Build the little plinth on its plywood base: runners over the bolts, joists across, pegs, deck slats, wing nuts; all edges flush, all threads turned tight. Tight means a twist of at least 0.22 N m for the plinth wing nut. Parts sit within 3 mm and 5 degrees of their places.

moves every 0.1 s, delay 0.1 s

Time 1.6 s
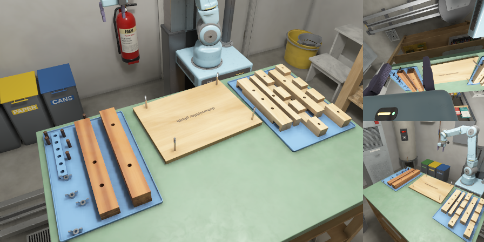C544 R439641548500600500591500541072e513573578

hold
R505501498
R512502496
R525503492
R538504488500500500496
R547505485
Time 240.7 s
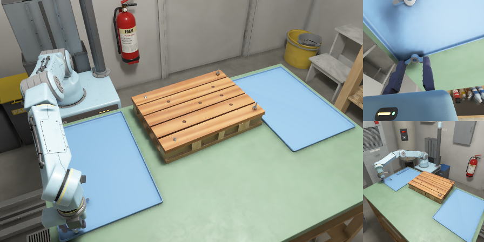C544 R431699343499600501597500526038e399637417

R509455511500494500500
R517461521500489500500
R524476529500486500500
R528491533500483500500e501470518
R530499536501481500500e501474517
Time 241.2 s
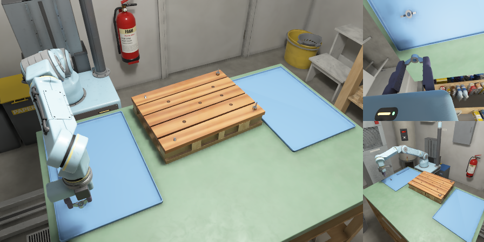C544 R437679351500600500592500539038e402624424

R530499537501481500500e504477517
R531500537500482500500e506480517
R531500537500482500500
R530500537500481500500
R530500536500481500500
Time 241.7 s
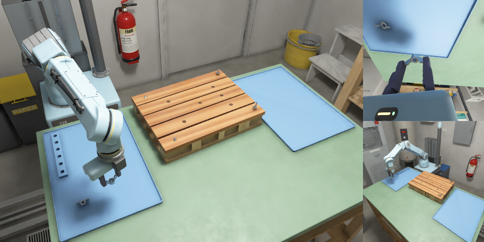C544 R454678371499600500573500569038e404612433

R529500535500482500500
R530499536500482499500
R530499536501482499500
R530500536501482500500
R530500536500482500500
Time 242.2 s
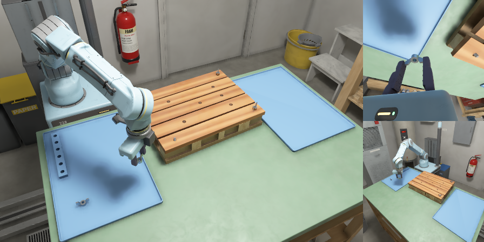C544 R473678392500600501541500591038e410607440

R529500536500482500500
R530500536500481500500
R530501535500482500500
R527500533500483500500
R524501530500485500500
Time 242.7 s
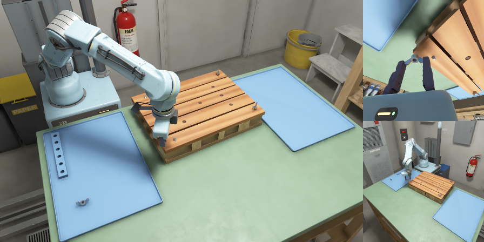C544 R487678410500600500510500599038e418606447

R517505520500490499500e508504502
R509508510500494499500
R503506503
hold
hold
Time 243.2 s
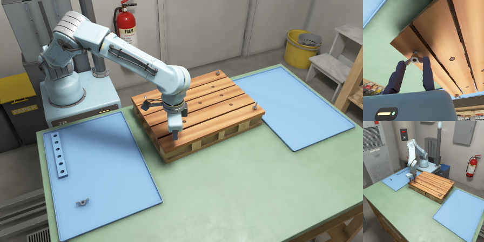C544 R495681419500600500493500600038e422607448

hold
R500501499500500501500
R500503499
R500504499
R500503500
R500503500
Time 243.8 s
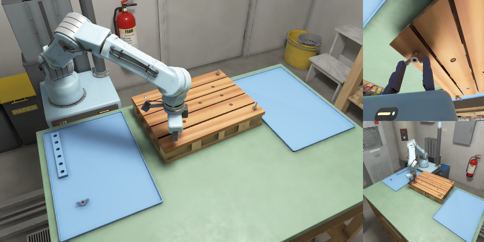C544 R495682419499600500493500600038e423608448

R500503500
R500503500
R500502500
R501502499500503500500
R502502499500508500500
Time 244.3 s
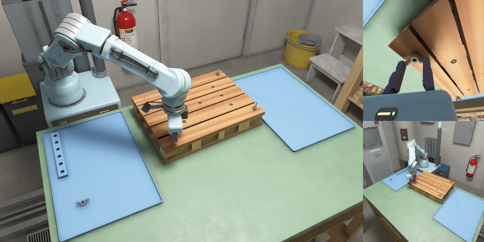C544 R495683419499600500493500600038e423608448

R503502499500513500500
R503502499499516500500
R503501499499517500500
R503501499500517500500
R503501499500514500500
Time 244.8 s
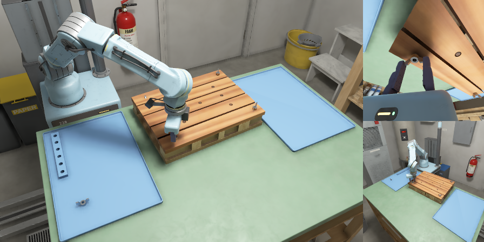C544 R496683419499600500520500598038e425608449

R502501499500510500500
hold
hold
hold
R501501499500500500511
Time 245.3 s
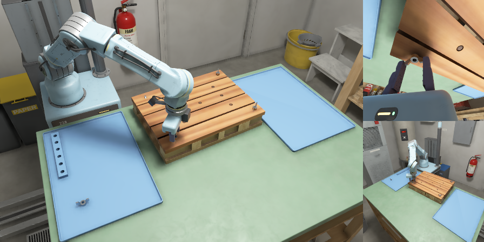C544 R497683419499600500532500595038e426609450

hold
R500500499
hold
R497500502
R493501506
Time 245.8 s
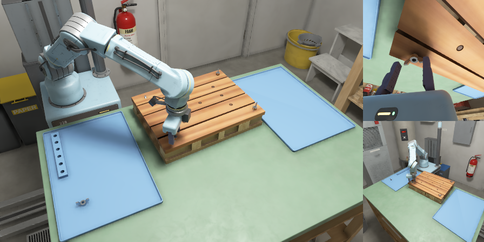C544 R497683419499600500532500595049e426609450

R489501504
R487500494
R497499489
R516500494
R525501491
